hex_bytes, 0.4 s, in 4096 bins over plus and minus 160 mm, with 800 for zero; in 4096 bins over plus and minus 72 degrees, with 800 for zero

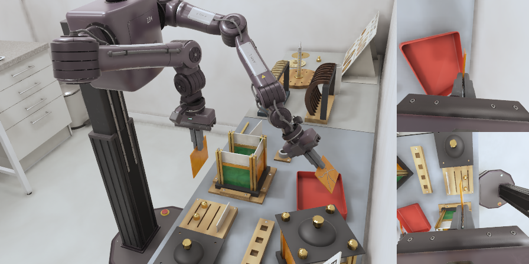R -65 600 889, 0 100 0, -91 0 42, 2. L 314 756 943, 58 75 -32, 66 -66 -37, 2. Base. Camera 882, -6 53 85, 99 11 0

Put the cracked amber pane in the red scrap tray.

800800800800800800FFE7F87BA84A7F6804800FFF800800800
